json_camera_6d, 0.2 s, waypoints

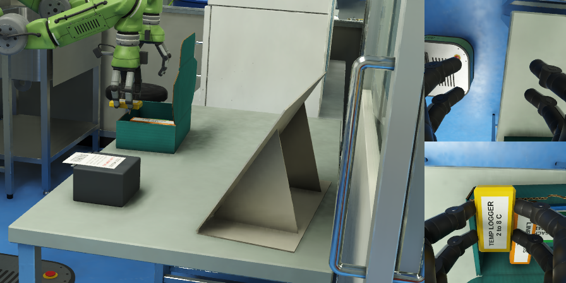R -225 -105 1788, -6 96 29, 14 -28 95, 35, tips 18 -26 146, 18 26 146, -18 25 146, -18 -26 146. L -207 -234 2226, -6 96 29, 99 10 -12, 71, tips 18 43 146, 18 -43 147, -18 -43 147, -18 43 147. Base. Camera 1342, 6 -96 -29
{"right": {"position": [-0.225, -0.105, 1.788], "rotation": [-0.988, -0.098, 0.116, 0.139, -0.277, 0.951], "gripper": 0.035, "thumb": [0.018, -0.026, 0.146], "index": [0.018, 0.026, 0.146], "middle": [-0.018, 0.025, 0.146], "ring": [-0.018, -0.026, 0.146]}, "left": {"position": [-0.207, -0.234, 2.226], "rotation": [0.143, -0.274, 0.951, 0.988, 0.100, -0.120], "gripper": 0.071, "thumb": [0.018, 0.043, 0.146], "index": [0.018, -0.043, 0.147], "middle": [-0.018, -0.043, 0.147], "ring": [-0.018, 0.043, 0.147]}, "base": [0.000, 0.000, 0.000]}

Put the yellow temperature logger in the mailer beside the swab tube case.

{"right": {"position": [-0.205, -0.111, 1.818], "rotation": [-0.989, -0.096, 0.116, 0.138, -0.276, 0.951], "gripper": 0.021, "thumb": [0.018, -0.018, 0.144], "index": [0.018, 0.014, 0.143], "middle": [-0.018, 0.014, 0.143], "ring": [-0.018, -0.015, 0.143]}, "left": {"position": [-0.207, -0.234, 2.227], "rotation": [0.143, -0.274, 0.951, 0.988, 0.099, -0.120], "gripper": 0.071, "thumb": [0.018, 0.044, 0.146], "index": [0.018, -0.044, 0.147], "middle": [-0.018, -0.044, 0.147], "ring": [-0.018, 0.043, 0.147]}, "base": [0.000, 0.000, 0.000]}
